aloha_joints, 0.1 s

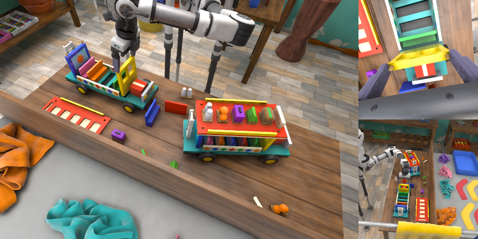R joints -44 96 74 114 73 90 23, 655 -149 216, -2 -22 -98, -100 10 -1, 102. Torso joints 624. Base. Camera 1186 201 721, -56 -12 -82, -30 95 6
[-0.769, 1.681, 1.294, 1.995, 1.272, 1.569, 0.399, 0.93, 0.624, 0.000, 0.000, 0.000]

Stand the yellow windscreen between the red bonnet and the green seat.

[-0.771, 1.679, 1.304, 2.002, 1.277, 1.568, 0.396, 0.84, 0.624, 0.000, 0.000, 0.000]
